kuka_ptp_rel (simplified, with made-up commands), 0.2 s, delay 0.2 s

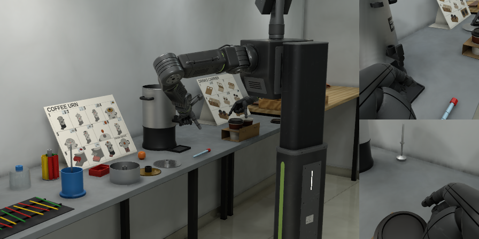R joints 73 64 -104 98 112 -19 1, 499 -211 124, -17 49 -86, 95 32 0, 61, tips 13 -11 103, 13 89 104, 5 37 62, -9 34 55, -18 33 50. L joints 65 90 -107 135 46 -14 61, 332 206 154, -13 -53 -84, -97 24 0, 61, tips 13 11 103, 13 -90 104, 5 -36 62, -9 -34 56, -18 -32 50. Torso joints 767. Base. Camera -1426 1597 641, 79 -58 -20, -60 -80 0

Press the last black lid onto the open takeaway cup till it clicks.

R: PTP_REL {A1 3.24, A2 3.27, A3 -3.66, A4 1.53, A5 -13.23, A6 2.39, A7 17.40}
R: GRIP(60.6)
L: PTP_REL {A1 0.00, A2 -0.01, A3 0.00, A4 -0.02, A5 0.05, A6 0.01, A7 -0.05}
L: GRIP(60.9)
